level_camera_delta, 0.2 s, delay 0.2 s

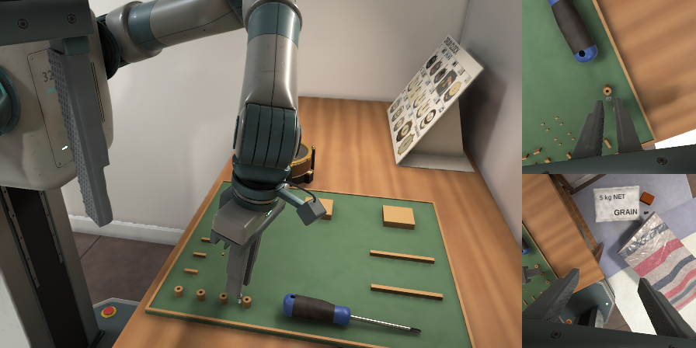R -156 161 216, 0 100 0, -74 0 -67, 92. L -37 455 486, -17 98 9, -49 0 -87, 16. Base. Camera 508, 0 48 88, 100 0 0

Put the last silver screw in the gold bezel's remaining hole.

R500500500 L497518502 B500500500
